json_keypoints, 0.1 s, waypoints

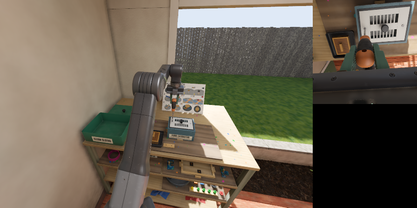R 529 -470 1146, 0 1 -100, -56 -83 0, 31. Camera -87 -40 1577, 77 -37 -52, -43 -90 0
{"arm": {"points": [529.1, -470.3, 1265.5, 543.0, -448.6, 1145.6, 514.2, -490.6, 1145.5]}}

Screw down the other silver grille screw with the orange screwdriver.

{"arm": {"points": [527.7, -470.8, 1262.6, 544.2, -457.5, 1142.7, 511.7, -483.1, 1142.5]}}
